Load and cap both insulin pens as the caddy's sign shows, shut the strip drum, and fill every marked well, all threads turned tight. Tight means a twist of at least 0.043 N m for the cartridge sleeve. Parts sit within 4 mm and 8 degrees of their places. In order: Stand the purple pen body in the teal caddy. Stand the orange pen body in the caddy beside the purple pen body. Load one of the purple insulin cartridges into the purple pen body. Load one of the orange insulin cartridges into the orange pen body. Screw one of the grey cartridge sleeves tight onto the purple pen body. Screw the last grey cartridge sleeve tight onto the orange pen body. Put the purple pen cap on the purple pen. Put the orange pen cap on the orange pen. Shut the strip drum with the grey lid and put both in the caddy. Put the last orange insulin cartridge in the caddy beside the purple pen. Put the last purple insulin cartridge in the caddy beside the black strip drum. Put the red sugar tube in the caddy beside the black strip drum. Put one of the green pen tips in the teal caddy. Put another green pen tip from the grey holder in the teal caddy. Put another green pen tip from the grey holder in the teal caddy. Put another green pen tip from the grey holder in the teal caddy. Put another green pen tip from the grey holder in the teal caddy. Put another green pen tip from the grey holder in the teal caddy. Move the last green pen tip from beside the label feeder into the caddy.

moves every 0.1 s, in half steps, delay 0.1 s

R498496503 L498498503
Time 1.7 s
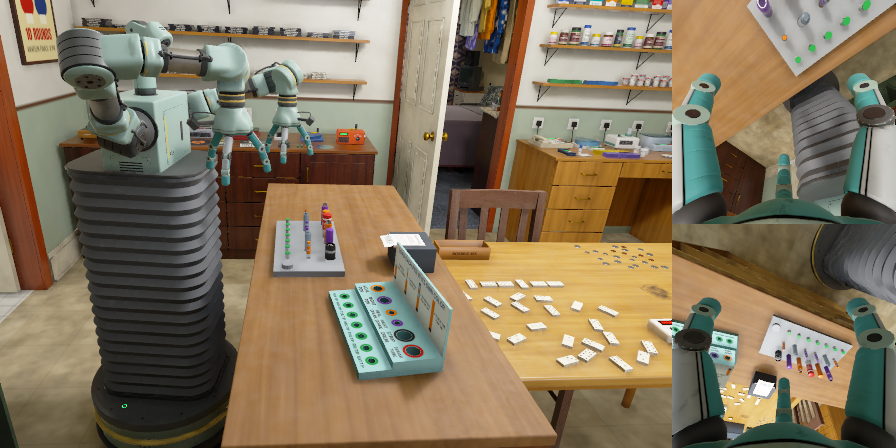C522 R441574517500600500504500600142t500418647i571541647m429541647e379513483 L463586613500600500497500400142t500582647i571459647m429459647e447535681

R498492503 L498492503
R498480503e506482502 L498480503e501484498
R498462503e506464502 L498462503e501466498
R496442502e505446504 L496444502e500448497
R496434502e505440504 L496434502e500442497
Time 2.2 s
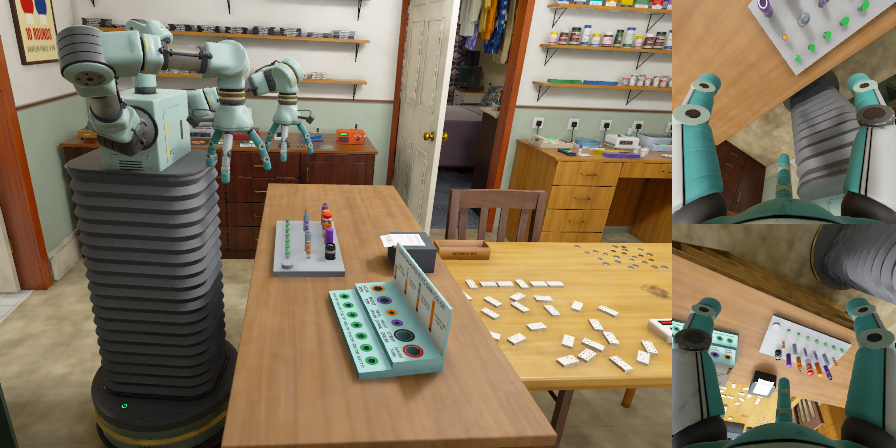C522 R441570517500600500504500600142t500418647i571541647m429541647e379508483 L463582613500600500497500400142t500582647i571459647m429459647e447530681

R496436502e505442504 L496436502e500442497
R499440502e506444502 L499440502e501446496
R499444502e506446502 L499444502e501448498
R499446502e507448501 L499448502e501450498
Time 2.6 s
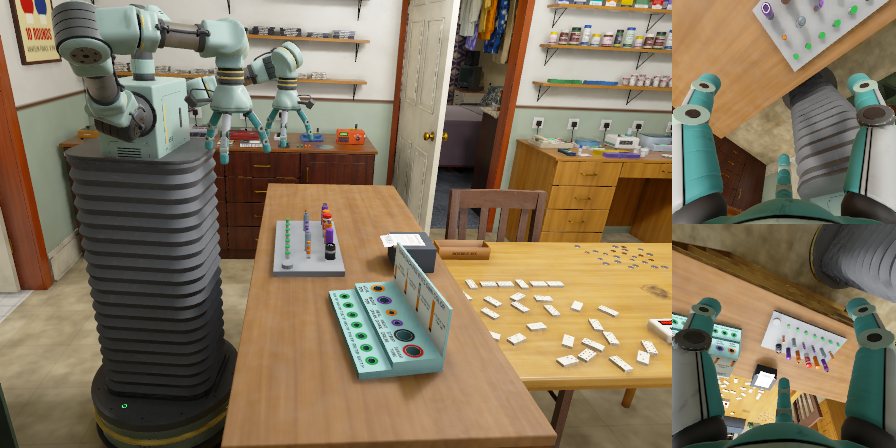C522 R441559517500600500504500600142t500418647i571541647m429541647e378498483 L463571613500600500497500400142t500582647i571459647m429459647e446519681

R498450503e507450501 L498452503e503452500
R498460503e510456497 L498462503e506460499
hold
L498490503
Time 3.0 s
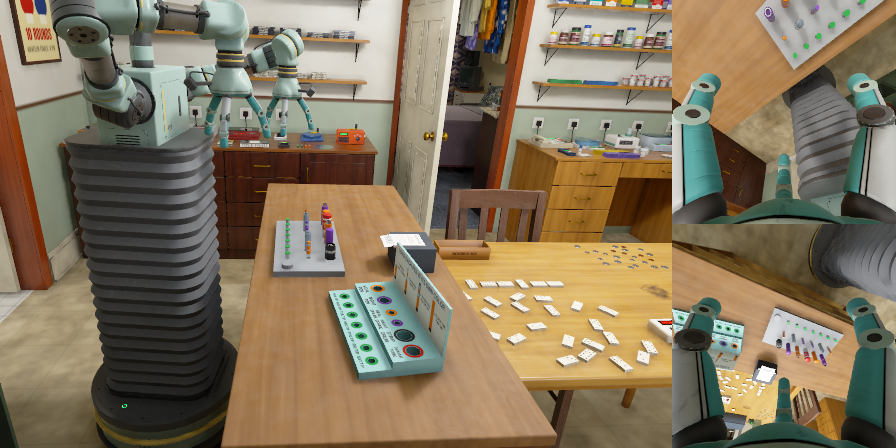C522 R441551517500600500504500600142t500418647i571541647m429541647e379490483 L463563613500600500497500400142t500582647i571459647m429459647e447512681

hold
hold
hold
hold
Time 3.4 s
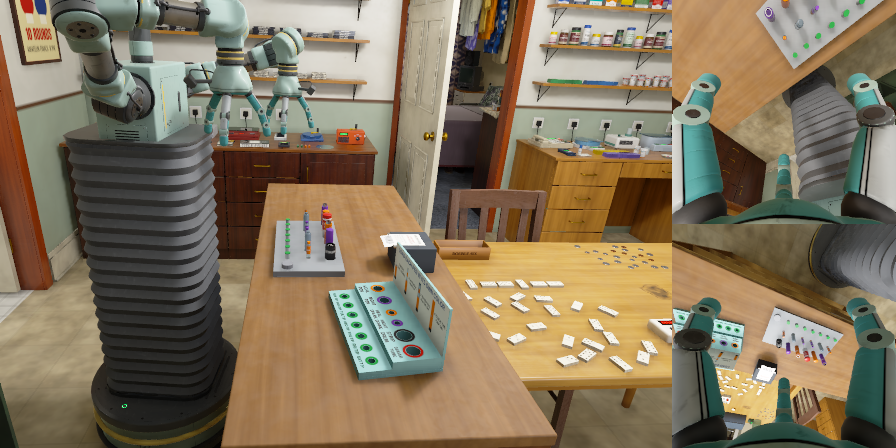C522 R441552516500600500504500600142t500418647i571541647m429541647e379490483 L463563613500600500497500400142t500582647i571459647m429459647e447512681

hold
B501495500
B503486501
B506475502
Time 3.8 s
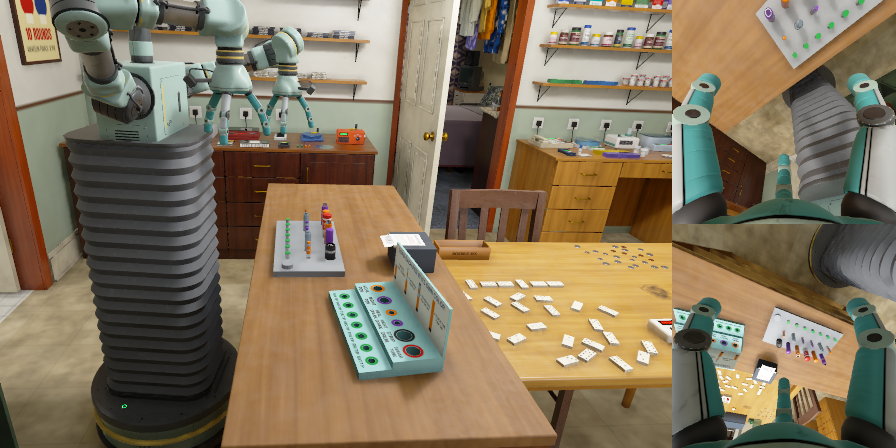C522 R441551516500600500504500600142t500418647i571541647m429541647e379490482 L463563613500600500497500400142t500582647i571459647m429459647e447512681

B508465503
B510456503
B512448503
B513443503
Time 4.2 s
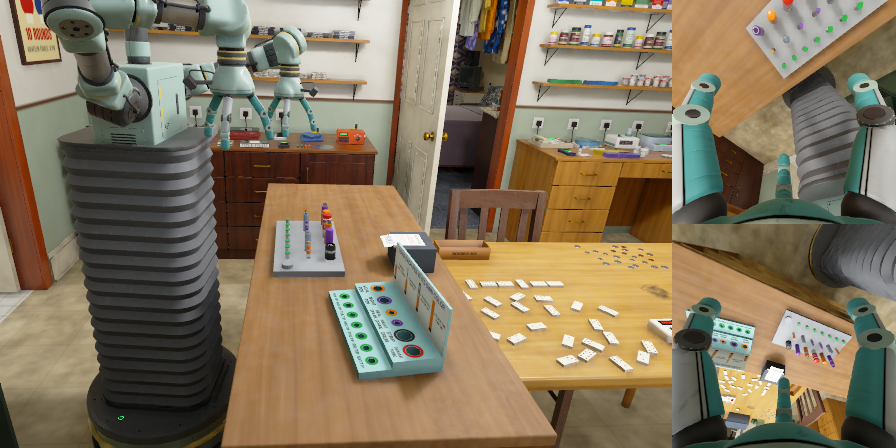C522 R446551499500600500504500600142t500418647i571541647m429541647e384490464 L467563595500600500497500400142t500582647i571459647m429459647e450512662

B513441504
B513440504
R495494506 B513441504
B513444504
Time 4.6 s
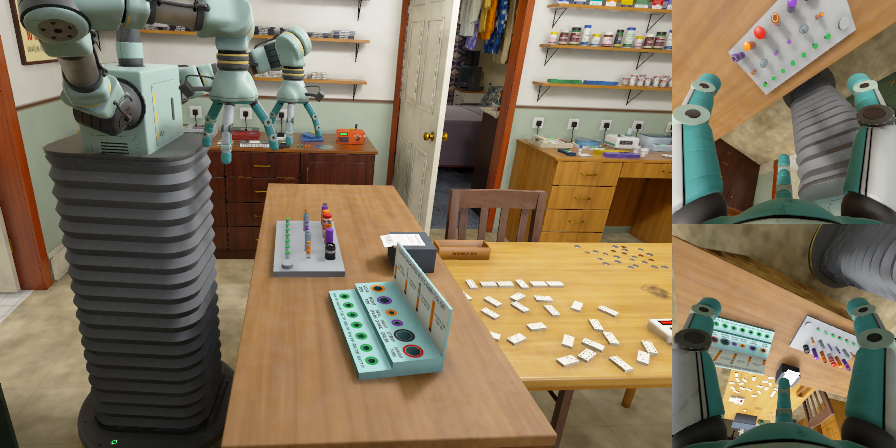C522 R451551474500600500502500600142t500418647i571541647m429541647e390490440 L471563571500600500499500400142t500582647i571459647m429459647e454512639

B512449504
B510455503
B508464502
B506473502
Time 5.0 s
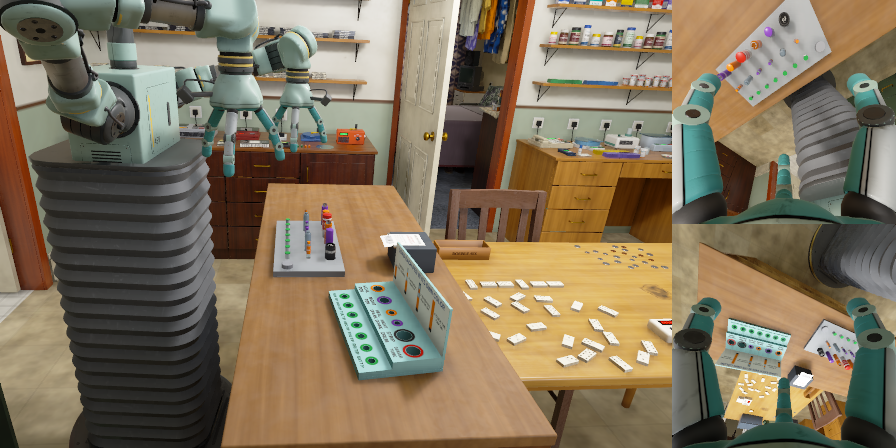C522 R456552456500600500501500600142t500418647i571541647m429541647e395490422 L476563553500600501500501400142t500582647i571459647m429459647e457512622

B504484501
hold
hold
hold
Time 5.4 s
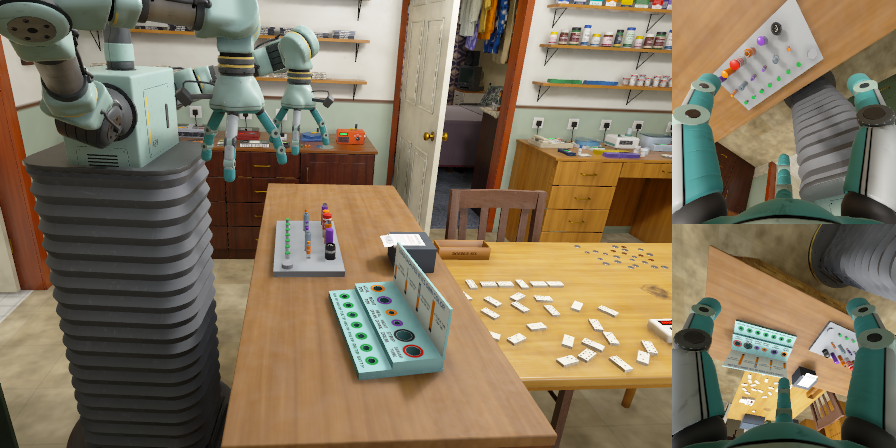C522 R457551452500600500501500600142t500418647i571541647m429541647e396490418 L476563549500600500500500400142t500582647i571459647m429459647e458512618

hold
hold
hold
hold
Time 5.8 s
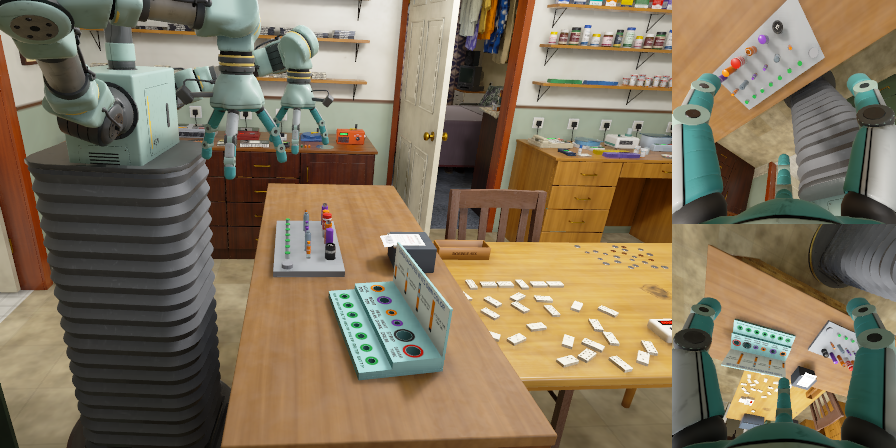C522 R457551453500600500501500600142t500418647i571541647m429541647e396490417 L476563550500600500500500400142t500582647i571459647m429459647e458512617

hold
hold
hold
hold
